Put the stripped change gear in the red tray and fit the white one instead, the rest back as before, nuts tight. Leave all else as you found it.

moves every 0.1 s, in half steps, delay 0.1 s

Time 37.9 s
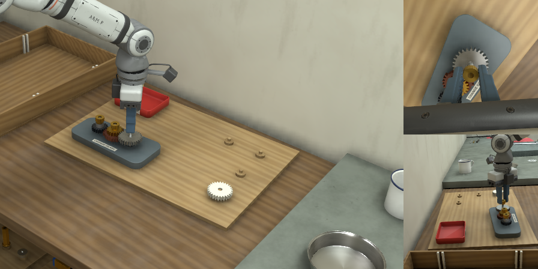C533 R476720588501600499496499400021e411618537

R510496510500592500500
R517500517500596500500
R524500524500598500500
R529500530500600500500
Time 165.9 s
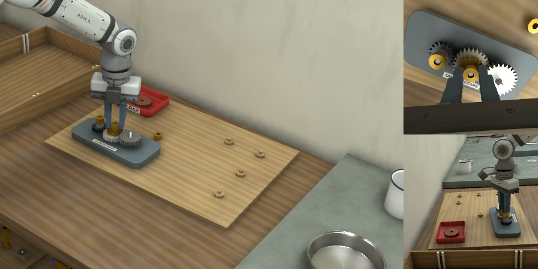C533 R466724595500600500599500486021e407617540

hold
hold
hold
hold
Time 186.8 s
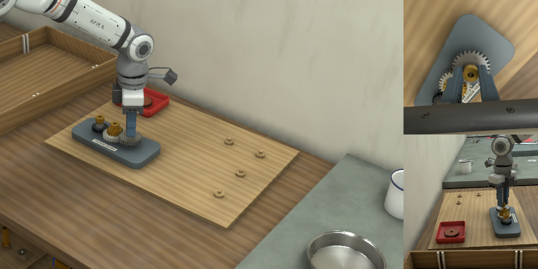C533 R476723588500600500512500401021e412619538

R500500500500536500500
R500500500499568501500
R500500500499592501500
R500500500500604500500
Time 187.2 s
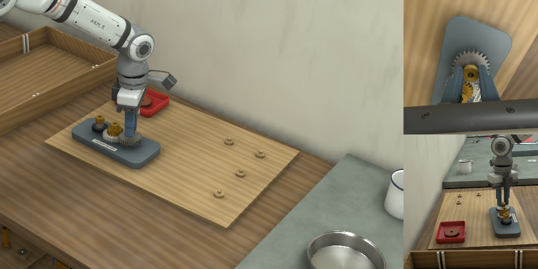C533 R476723588500600500478500403021e412619538

R500500500500610500500
R500500500499612501500
R500500500499612501500
R500500500500610500500
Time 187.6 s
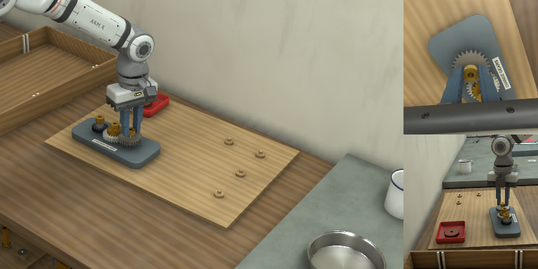C533 R476723588500600500413500450021e412619538

R500500500500610500500
R500500500499610501500
R500500500499610501500
R500500500500612500500
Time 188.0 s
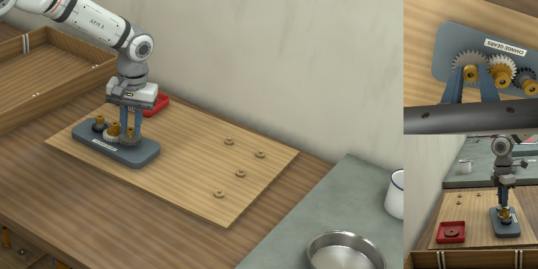C533 R476723588500600500405500530021e412619538

R500500500500612500500
R500500500500610500500
R500500500501610501500
R500500500501612501500
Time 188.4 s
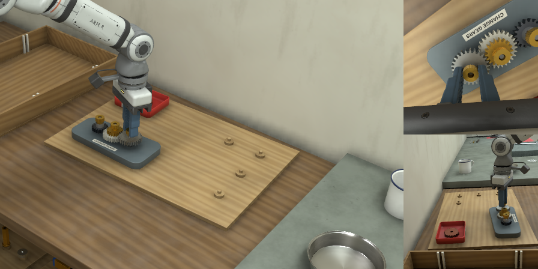C533 R475723588500600500458500591021e412619538

R500500500500612500500
R500500500500610500500
R500500500500610500500
R500500500500612500500
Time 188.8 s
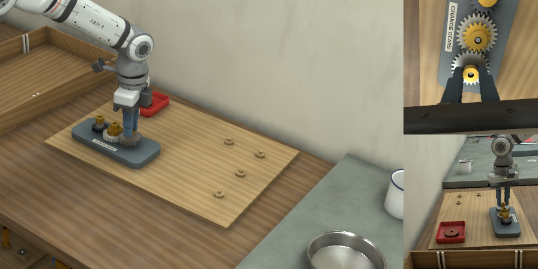C533 R475723588500600500548500588021e412619538

R500500500500612500500
R500500500501610501500
R500500500501610501500
R500500500499610501500
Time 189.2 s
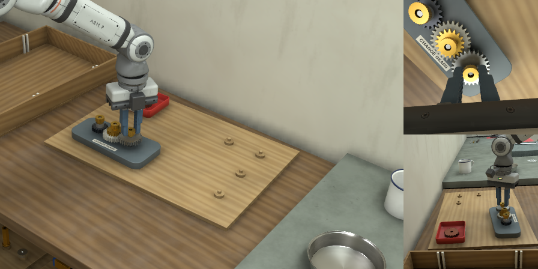C533 R475723588500600500594500534021e412619538

R500500500499600501500
R500500500500584500510
R500500500500550500506
hold
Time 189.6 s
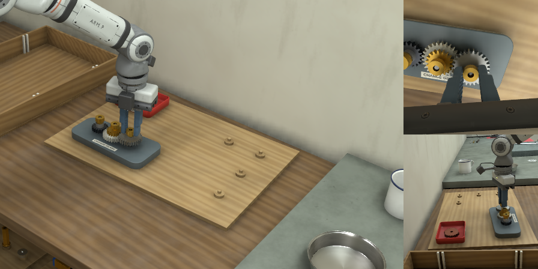C533 R476723588500600500594500467022e412619538

hold
R500500500500500500500
hold
hold
hold
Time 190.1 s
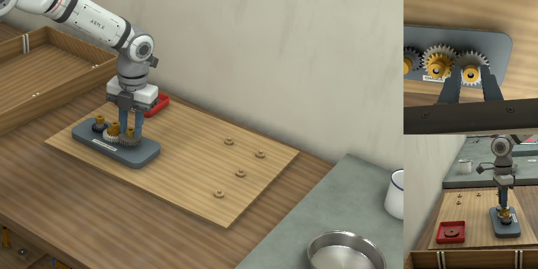C533 R476724588500600500593500464027e412619538

hold
R500500500500466500500
R500500500500428500500
R499498499500406500500
R499498499500396500500
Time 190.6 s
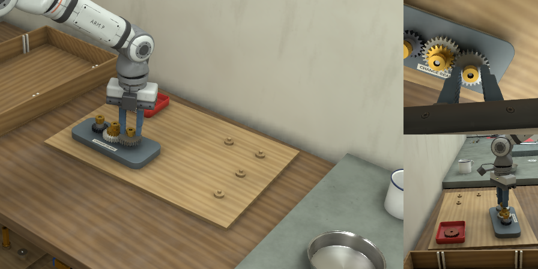C533 R476724588500600500600500498027e412619538

R500500500500390500500
R500500500501388501500
R500500500501388501500
R501500499501390499500
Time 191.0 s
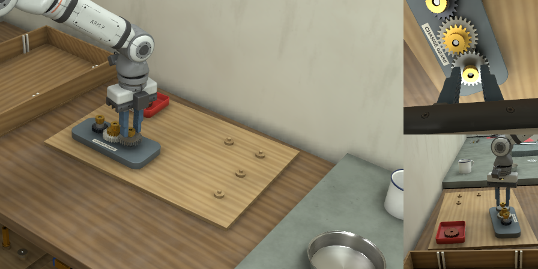C533 R475723588500600500569500572027e412619538

R500500500501390499500
R500498500500390500500
R500498500500390500500
R500500500500388500500
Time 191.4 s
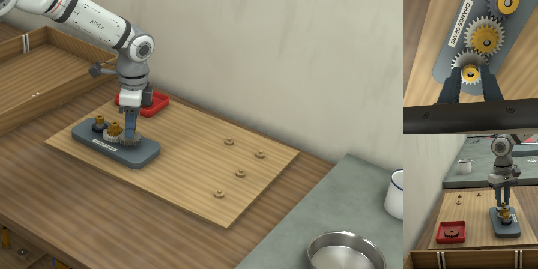C533 R476723588500600500494500600027e412619538

R500500500500388500500
R500500500500390500500
R500500500501390499500
R500500500501388499500
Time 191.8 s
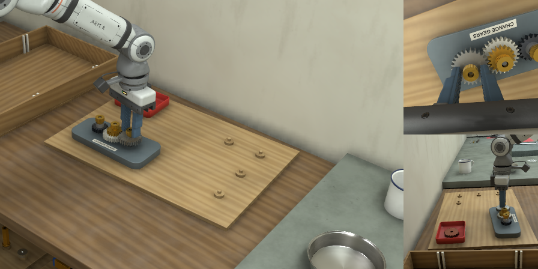C533 R476724588500600500416500554027e412619538

R499498499500390500500
R499500499500390500500
R500500500501388499500
R500500500501388499500
